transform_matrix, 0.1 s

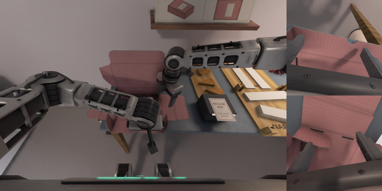R 412 -105 73, -5 1 -100, -88 -48 4, 82. L 277 -9 33, 14 0 -99, 0 100 0, 110. Base. Head 0 53. Camera 113 0 489, 60 0 -80, 0 -100 0
right matrix: 0.479 -0.876 -0.053 0.412 -0.877 -0.480 0.011 -0.105 -0.035 0.041 -0.999 0.073; gripper: 0.082
left matrix: -0.990 0.005 0.142 0.277 0.005 1.000 0.001 -0.009 -0.142 0.002 -0.990 0.033; gripper: 0.110
base: 0.000 0.000 0.000
head: -0.002 0.926

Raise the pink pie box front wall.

right matrix: 0.477 -0.874 -0.086 0.409 -0.878 -0.479 0.002 -0.106 -0.043 0.075 -0.996 0.066
left matrix: -0.991 0.003 0.137 0.247 0.004 1.000 0.003 -0.016 -0.137 0.003 -0.991 0.022
